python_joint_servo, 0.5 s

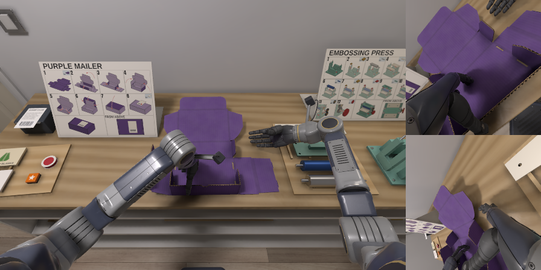R joints 43 42 -43 56 86 -80 52, 572 -181 112, -7 100 -4, 59 1 -80, 96, tips 15 -36 107, 21 130 107, 4 131 108, -12 131 105, -30 124 84. L joints 22 35 -67 94 21 -92 42, 434 39 36, -31 4 -95, -94 13 32, 96, tips 15 12 122, 23 -105 124, 6 -107 125, -10 -40 66, -21 -39 60. Torso joints 600. Base. Head 0 50. Camera 107 -1 657, 64 0 -77, 0 -100 0
right.servo_j([0.754, 0.738, -0.749, 0.969, 1.500, -1.396, 0.901])
right.gripper.move(0.096)
right.move_thumb(0.015, -0.036, 0.107)
right.move_index(0.021, 0.130, 0.107)
right.move_middle(0.004, 0.131, 0.108)
right.move_ring(-0.012, 0.131, 0.105)
right.move_little(-0.030, 0.124, 0.084)
left.servo_j([0.384, 0.607, -1.178, 1.641, 0.358, -1.611, 0.729])
left.gripper.move(0.096)
left.move_thumb(0.015, 0.012, 0.122)
left.move_index(0.023, -0.105, 0.124)
left.move_middle(0.006, -0.107, 0.125)
left.move_ring(-0.010, -0.040, 0.066)
left.move_little(-0.021, -0.039, 0.060)
torso.move(0.600)
base.move(0.000, 0.000, 0.000)
head.move(0.000, 0.871)

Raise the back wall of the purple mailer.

right.servo_j([0.480, 0.902, -0.726, 0.640, 1.560, -1.477, 1.264])
right.move_little(-0.030, 0.125, 0.083)
left.servo_j([0.379, 0.604, -1.178, 1.617, 0.362, -1.608, 0.732])
left.gripper.move(0.088)
left.move_thumb(0.016, 0.008, 0.123)
left.move_index(0.023, -0.106, 0.124)
left.move_middle(0.005, -0.105, 0.126)
left.move_ring(-0.010, -0.040, 0.065)
left.move_little(-0.021, -0.039, 0.059)
